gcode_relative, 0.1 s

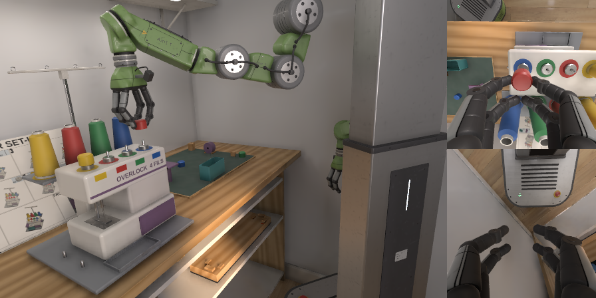R 229 -117 687, 0 0 -100, 0 100 0, 40, tips 18 -28 146, 18 28 147, -18 28 147, -18 -28 147. L 105 701 1100, 0 -1 -100, -61 79 -1, 27, tips 18 21 147, 18 -21 147, -18 -9 143, -18 8 143. Base. Camera -742 719 1236, 92 -29 -27, -32 -94 -7

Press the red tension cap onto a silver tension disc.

T1 G91 G1 X0.0 Y0.0 Z0.0 A0.0 B0.0 C0.0 S39.9
T2 G91 G1 X-10.2 Y11.9 Z6.6 A0.0 B0.0 C-4.2 S11.5
